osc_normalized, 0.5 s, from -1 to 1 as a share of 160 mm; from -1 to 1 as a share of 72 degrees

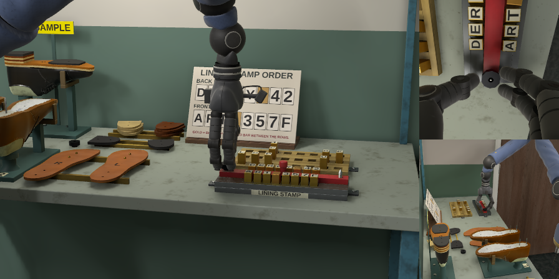R 393 -710 863, 0 0 -100, -99 17 0, 29, tips 0 -26 176, 15 25 178, -15 25 178. Base. Camera -1084 -784 1294, 96 7 -25, 7 -100 -1

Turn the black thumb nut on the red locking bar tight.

[-0.008, 0.010, -0.003, -0.002, -0.006, 0.744, 0.62, 0.000, 0.000, 0.000, 0.000, 0.000, 0.000, 0.000, 0.000, 0.000, 0.000, 0.000, 0.000]
